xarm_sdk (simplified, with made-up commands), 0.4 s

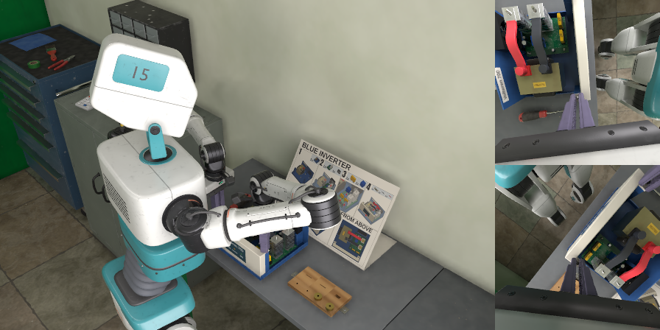R 325 -133 121, 0 0 -100, 76 65 0, 8. L 286 90 121, 0 0 -100, -98 -22 0, 8. Base. Camera -340 -1123 1285, 43 69 -58, 84 -55 -4
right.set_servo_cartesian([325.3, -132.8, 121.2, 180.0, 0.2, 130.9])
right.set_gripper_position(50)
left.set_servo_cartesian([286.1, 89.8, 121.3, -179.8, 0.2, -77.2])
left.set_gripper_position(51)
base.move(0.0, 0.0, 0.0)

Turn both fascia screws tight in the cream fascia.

right.set_servo_cartesian([325.5, -132.6, 121.3, 180.0, 0.3, 76.0])
right.set_gripper_position(1)
left.set_servo_cartesian([286.2, 89.9, 121.5, -180.0, 0.2, -127.9])
left.set_gripper_position(0)
base.move(-0.2, 0.0, 0.0)
